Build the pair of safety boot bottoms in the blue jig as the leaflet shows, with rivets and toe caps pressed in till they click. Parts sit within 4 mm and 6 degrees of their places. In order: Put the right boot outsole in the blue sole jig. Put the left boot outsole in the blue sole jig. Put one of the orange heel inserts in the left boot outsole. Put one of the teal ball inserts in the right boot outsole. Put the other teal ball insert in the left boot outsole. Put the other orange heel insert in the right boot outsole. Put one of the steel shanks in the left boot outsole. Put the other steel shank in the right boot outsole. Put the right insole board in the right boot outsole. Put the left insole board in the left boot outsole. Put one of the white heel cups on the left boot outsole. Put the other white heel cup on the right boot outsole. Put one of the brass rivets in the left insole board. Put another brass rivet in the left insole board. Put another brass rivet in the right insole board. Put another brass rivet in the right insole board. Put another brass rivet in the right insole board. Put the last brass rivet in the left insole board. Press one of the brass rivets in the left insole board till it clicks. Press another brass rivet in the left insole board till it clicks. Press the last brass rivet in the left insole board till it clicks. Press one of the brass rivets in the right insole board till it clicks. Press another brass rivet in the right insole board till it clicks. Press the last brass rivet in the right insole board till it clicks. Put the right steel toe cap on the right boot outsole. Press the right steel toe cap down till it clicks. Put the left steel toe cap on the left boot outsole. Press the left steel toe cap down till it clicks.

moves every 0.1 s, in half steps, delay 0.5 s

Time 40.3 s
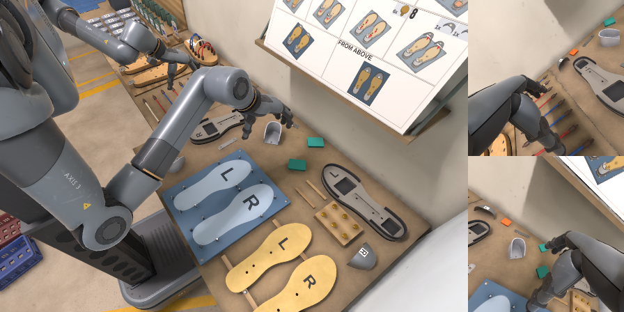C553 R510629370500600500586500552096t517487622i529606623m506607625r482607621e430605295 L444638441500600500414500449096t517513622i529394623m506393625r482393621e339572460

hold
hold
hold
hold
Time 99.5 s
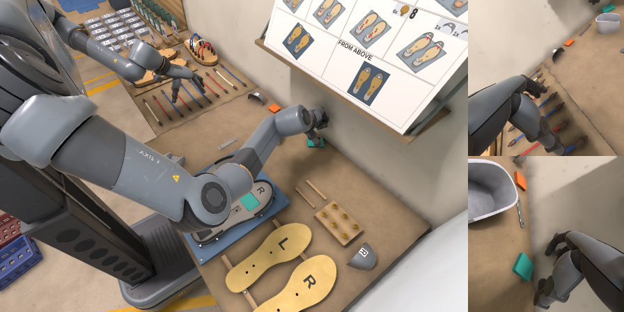C553 R559659388556583494523492597029t517515608i527577610m506544574r487540566e475600298 L444653441500600500414500449096t517513622i529394623m506393625r482393621e339587460

R500544500
R500538502
R500526502
R500512500
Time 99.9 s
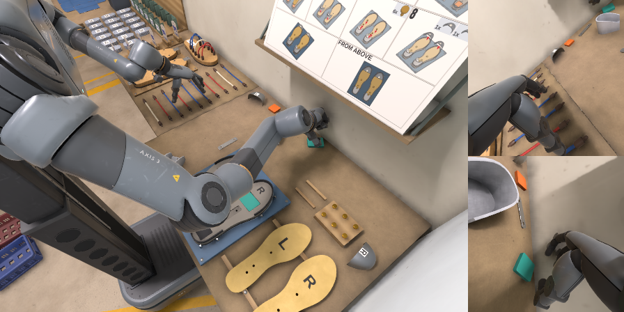C553 R559661388556583494523491597029t517515608i527577610m506544574r487540566e475600299 L444653441500600500414500449096t517513622i529394623m506393625r482393621e339587460

hold
hold
hold
Rt501503500i500498500
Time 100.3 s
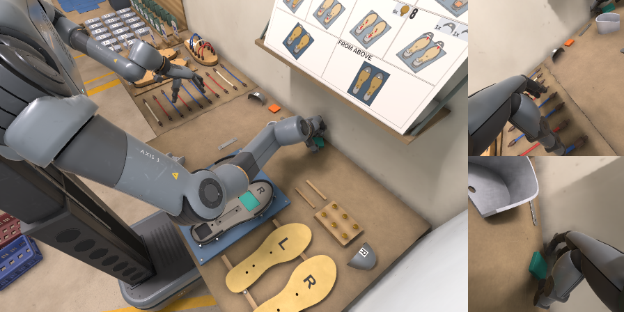C553 R559668388556583495523491597029t517515608i527577610m506544574r487540566e473603303 L444653441500600500414500449096t517513622i529394623m506393625r482393621e339587460

R500500500t501505500i500496500
hold
Rt500504500i500494500
Rt500503500i500494500
Rt500499499i500499499
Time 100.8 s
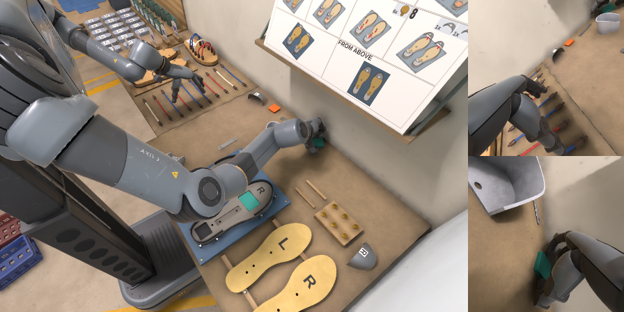C553 R559671388556583495523491597029t517515608i527577610m506544574r487540566e472604304 L444653441500600500414500449096t517513622i529394623m506393625r482393621e339587460

Rt500501499i500498498
Rt501504499i500496498m500500497r500500497
Rt501506499i500495498
Rt500505499m500500497r500500497
